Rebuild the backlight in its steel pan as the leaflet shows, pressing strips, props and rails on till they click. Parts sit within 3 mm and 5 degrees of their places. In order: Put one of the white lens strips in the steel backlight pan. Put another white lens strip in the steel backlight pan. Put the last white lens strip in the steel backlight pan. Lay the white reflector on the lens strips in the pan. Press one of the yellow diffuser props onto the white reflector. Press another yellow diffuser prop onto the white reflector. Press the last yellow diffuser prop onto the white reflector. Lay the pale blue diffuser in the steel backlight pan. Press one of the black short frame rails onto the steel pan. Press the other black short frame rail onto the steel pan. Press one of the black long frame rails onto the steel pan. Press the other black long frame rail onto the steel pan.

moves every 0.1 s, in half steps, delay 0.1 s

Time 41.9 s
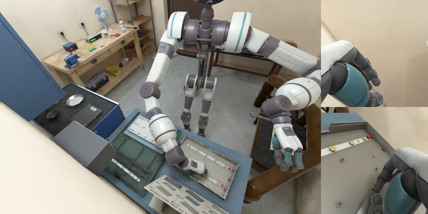C548 R533745326508599492595490470000t523546631i527574634m509555585e465664435 L611663307499584446504554584015t522459653i530425655m506424655e710640421

Rt501504501i500497501m500500498
R499526502t501504501m500500497
R499518502i500497501
R500508500
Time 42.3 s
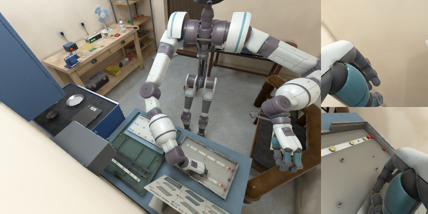C548 R533745326507599493595491470000t523546631i527574634m509555582e465664434 L611664307499584446504554584015t522459653i530425655m506424655e710640421

R500502500m500500499
R500500500
Re496494500
hold
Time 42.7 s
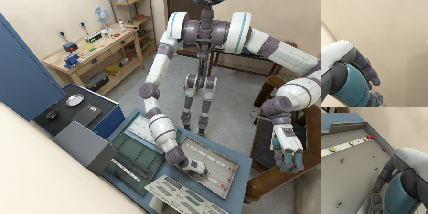C548 R533744326507599493595491470000t523546633i527574635m509555581e463664435 L611663306499584446503554584015t522459653i530425655m506424655e710640421

hold
hold
R500498500
R500494500500502500500
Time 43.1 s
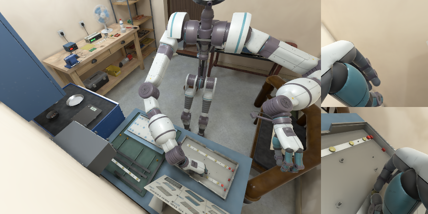C548 R533744326507599493595491470000t524547633i527574635m509555581e463663434 L611663306499584446503554584015t522459653i530425655m506424655e710640421

R502492501499508502500t501502499
R504494502498514504500i500498499m500500502
R504498502497512501500m500500503
hold
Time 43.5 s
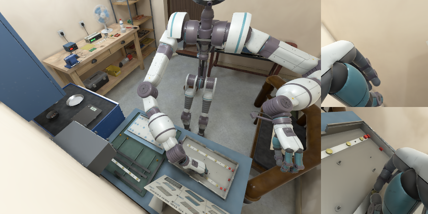C548 R533742326505599491593492463000t524547633i527574635m509555583e460662436 L611663306499584446503554584015t522459653i530425655m506424655e710640421

Rm500500502
hold
hold
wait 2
R499504502
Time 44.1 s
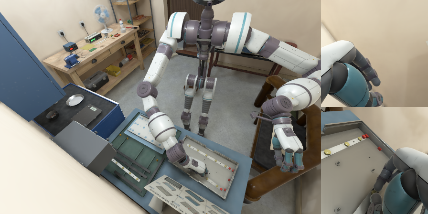C548 R533743326506599491593491463000t524547633i527574635m509555585e460662436 L611663306499584446503554584015t522459653i530425655m506424655e710640421

R499504502502500501500
hold
hold
hold
